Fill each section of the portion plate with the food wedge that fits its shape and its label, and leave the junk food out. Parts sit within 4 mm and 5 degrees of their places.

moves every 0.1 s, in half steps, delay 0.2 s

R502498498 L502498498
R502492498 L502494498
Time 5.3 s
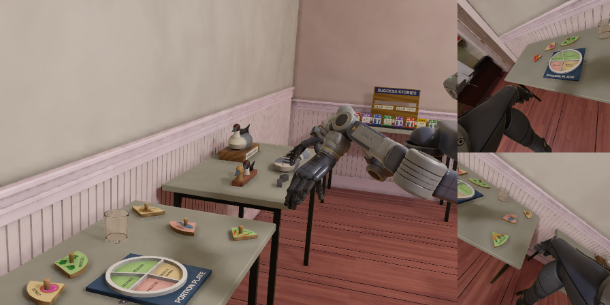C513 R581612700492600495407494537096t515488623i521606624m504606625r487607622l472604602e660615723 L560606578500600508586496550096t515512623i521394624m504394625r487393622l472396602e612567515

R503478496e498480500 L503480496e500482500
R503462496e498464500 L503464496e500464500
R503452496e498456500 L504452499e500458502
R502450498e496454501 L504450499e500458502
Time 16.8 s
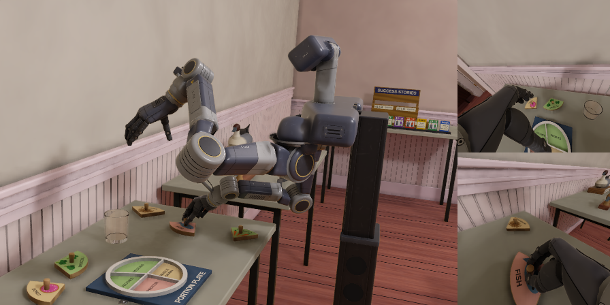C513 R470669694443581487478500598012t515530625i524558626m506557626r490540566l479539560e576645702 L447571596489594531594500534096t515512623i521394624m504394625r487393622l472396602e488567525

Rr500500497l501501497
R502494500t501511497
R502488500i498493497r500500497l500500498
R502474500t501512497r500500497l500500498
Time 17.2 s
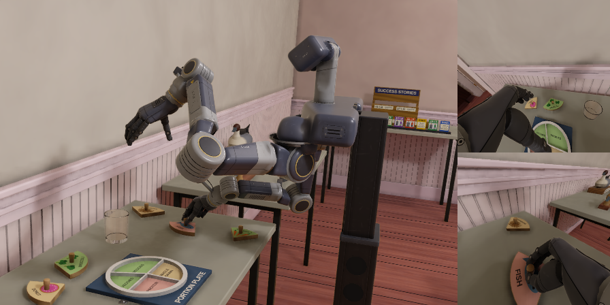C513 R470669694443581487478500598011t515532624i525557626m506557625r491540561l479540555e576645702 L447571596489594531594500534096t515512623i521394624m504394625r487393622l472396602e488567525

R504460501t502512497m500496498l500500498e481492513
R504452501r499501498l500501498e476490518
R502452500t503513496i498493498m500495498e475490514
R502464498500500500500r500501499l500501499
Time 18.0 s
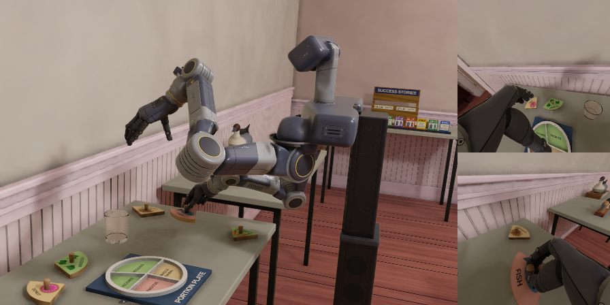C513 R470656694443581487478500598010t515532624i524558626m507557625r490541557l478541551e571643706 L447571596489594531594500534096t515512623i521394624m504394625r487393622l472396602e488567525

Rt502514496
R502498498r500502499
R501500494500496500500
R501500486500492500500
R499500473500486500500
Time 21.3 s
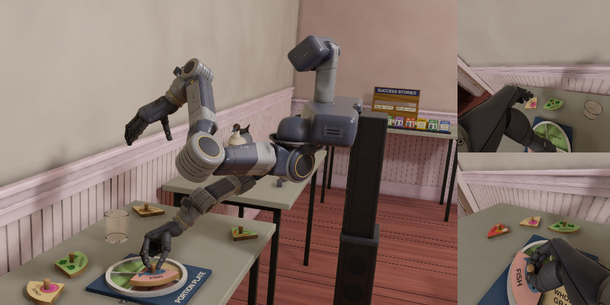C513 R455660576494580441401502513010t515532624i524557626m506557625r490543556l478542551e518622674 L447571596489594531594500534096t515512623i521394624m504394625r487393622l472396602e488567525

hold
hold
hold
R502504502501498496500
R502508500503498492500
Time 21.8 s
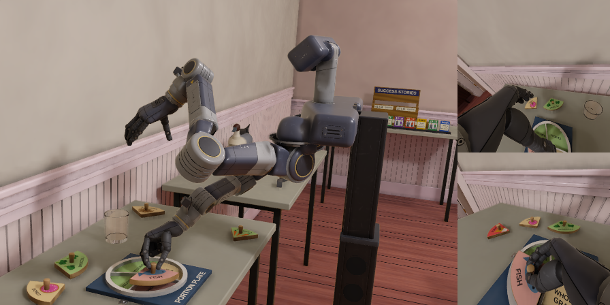C513 R455660576494580441401502513010t515532624i524557626m506556625r490543556l478542551e519622674 L447571596489594531594500534096t515512623i521394624m504394625r487393622l472396602e488567525

R502510500503498494500
R502510500
R502514502
R504516503
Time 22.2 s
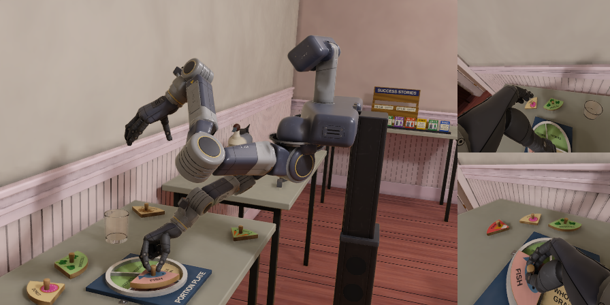C513 R455662576498581442401505512010t515532624i524557626m506556625r490543556l478542551e518621673 L447571596489594531594500534096t515512623i521394624m504394625r487393622l472396602e488567525

R504514501
R502510500
R502504500
hold
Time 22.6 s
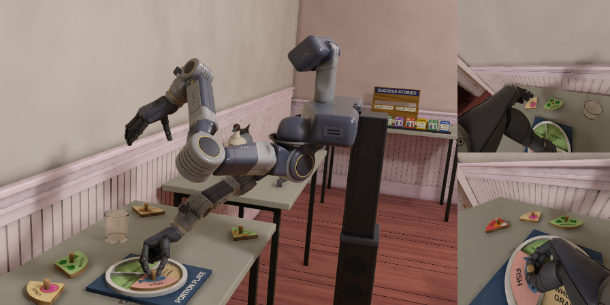C513 R455666576498581442401505511010t515532625i524556626m506556625r490543556l478542551e519622673 L447571596489594531594500534096t515512623i521394624m504394625r487393622l472396602e488567525

hold
Rt503511497i498493498m500497499
R504496503t501504499i499498499m500499499
Rt500499500i500501500m500501500
R502496502t500498500i500502500m500502500
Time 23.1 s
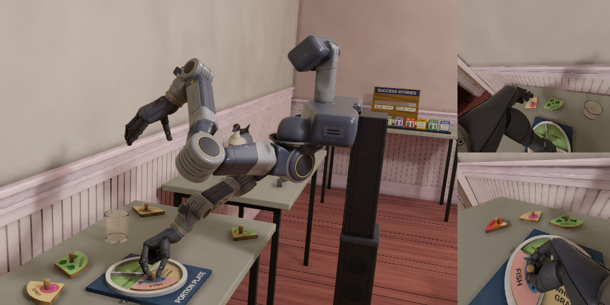C513 R455666576498581442401505511010t515532625i524557626m506556625r490543556l478542551e519623673 L447571596489594531594500534096t515512623i521394624m504394625r487393622l472396602e488567525

R502490500t500497500i500503500m500503500e492490501
R502484502t500496500i500504500m500504500
R503480507500502500500t500490500i500513500m500513500r500498504l500499501
R502476513500504500500i500513499m500514500l500498505
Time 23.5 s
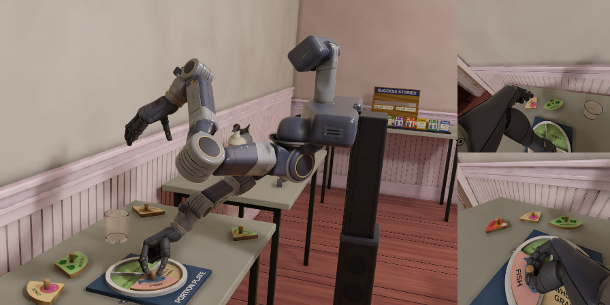C513 R455665576498581442401505511016t515528625i524560626m506559625r490543556l478542551e518622673 L447571596489594531594500534096t515512623i521394624m504394625r487393622l472396602e488567525

R500472524500508500500r500498507l500499504
R497470536500512500500t500498500i500504500r500499504l500499502
R495478548500512502500r499500503l500500502
R493488560500514502500r500500502
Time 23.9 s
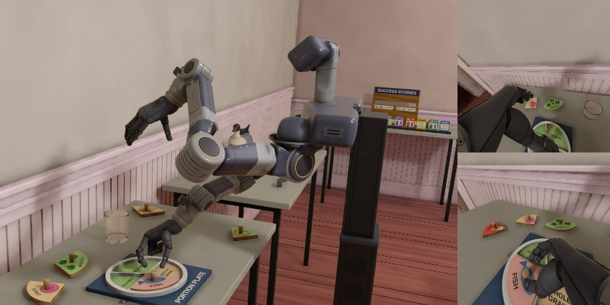C513 R454659580495582442401505516039t515520625i524573625m506573625r490541562l478540555e518621675 L447571596489594531594500534096t515512623i521394624m504394625r487393622l472396602e488567525

R491494572500514500500r500500502e514508543
R491498584500514500500t500501500r500500502l501500502e519508552
R488500595500514502500e528514556
R487500601500514502500e532514557
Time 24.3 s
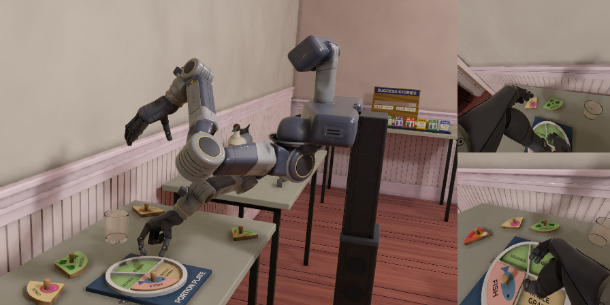C513 R451657594488581443404505527040t515519625i524574626m506574625r490541564l478540557e521623683 L447571596489594531594500533096t515512623i521394624m504394625r487393622l472396602e488567525

R485498605500514500500r500499501l500500501
R484498607500514500500
R486500607500514500500l500499501e538508550
R487500605502514500500e534502547
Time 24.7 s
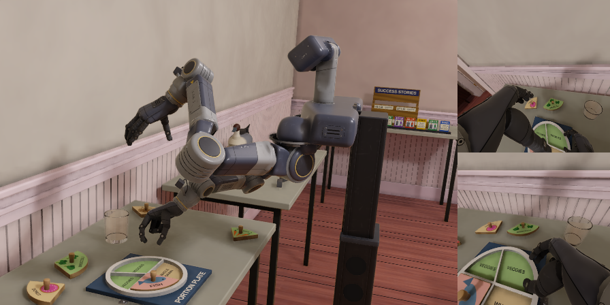C513 R447657617481581445407504537039t515520625i524574626m506574625r490540566l479540559e528626696 L447571596489594531594500533096t515512623i521394624m504394625r487393622l472396602e488567525

R485498605502514502500e535502541
R484498607500514502500e535500539
R484498607500514500500e532498536
R484498607500514500500e529496532
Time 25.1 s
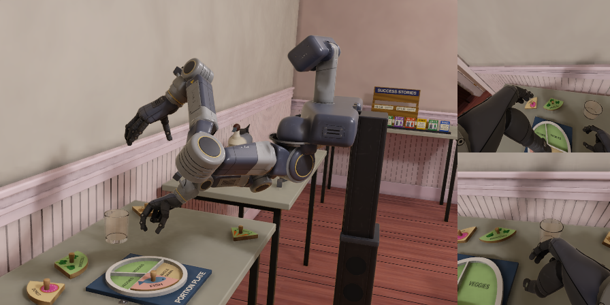C513 R443657641474581447412503547039t515520625i524574626m506574625r490540566l478539560e537628707 L447571596489594531594500533096t515512623i521394624m504394625r487393622l472396602e489567525

R484498607500514502500e527494529
R484500607502514502500e523492529
R485500605502516500500e520490526
R487498605500516500500e516490523
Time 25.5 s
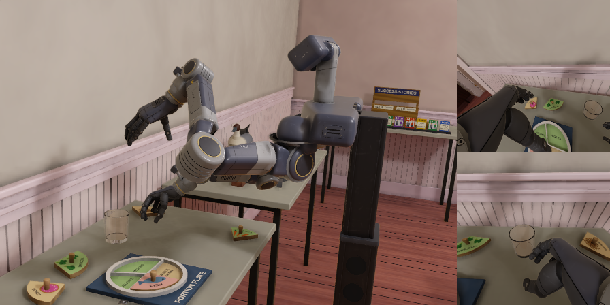C513 R439657665469581450417503556039t515520625i524574626m506574625r490540566l478539560e544627714 L447571596489594531594500534096t515512623i521394624m504394625r487393622l472396602e489567525

R485498605500514502500e514488521
R485498605502514502500e509486520
R485498605502514500500e505482519
R485498605500514500500e501482516
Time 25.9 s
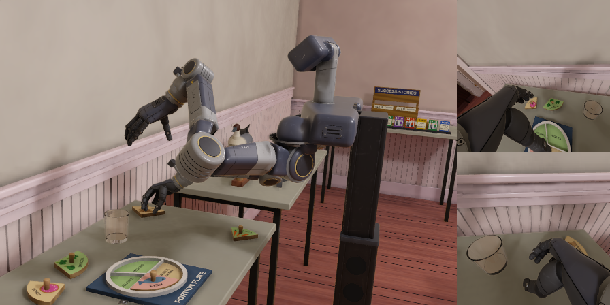C513 R435657689463581454424502565039t515520625i524574626m506574625r490540566l478539560e548625720 L447571596489594531594500533096t515512623i521394624m504394625r487393622l472396602e489567525

R485498601500514502500e497482514
R486498597502516502500e494482511
R488498585502516500500e490484508
R491500572500514500500e489486504
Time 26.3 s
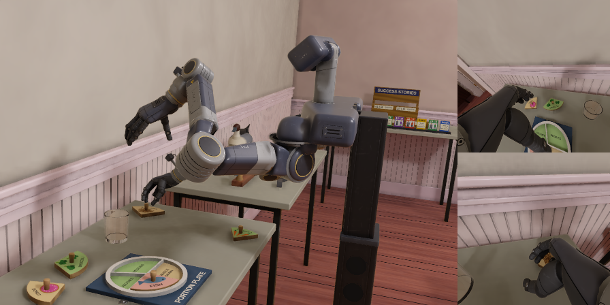C513 R431657712457581459432501573039t515520625i524574626m506574625r490540566l478539560e549621724 L447571596489594531594500534096t515512623i521394624m504394625r487393622l472396602e489567525

R493504560500514502500e490490500
R495508548502514502500
R497514536502514500500
R498516524502510500500
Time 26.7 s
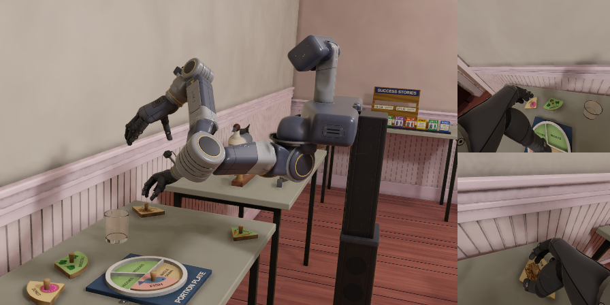C513 R428658728453580464440501580039t515520625i524574626m506574625r490540566l478539560e548618725 L447571596489594531594500534096t515512623i521394624m504394625r487393622l472396602e489567525

R500516512500506500500
R501512504
R502504502
hold
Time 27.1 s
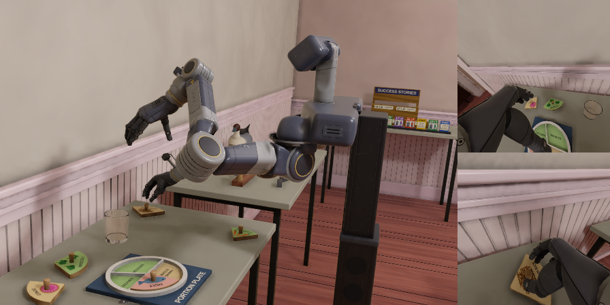C513 R427662733451581467446501584039t515520625i524574626m506574625r490540566l478539560e546619724 L447571596489594531594500534096t515512623i521394624m504394625r487393622l472396602e489567525

hold
hold
R501506496t500506500i500494500m500495500
R497514493502500502500
R497520493t500506500i500494500
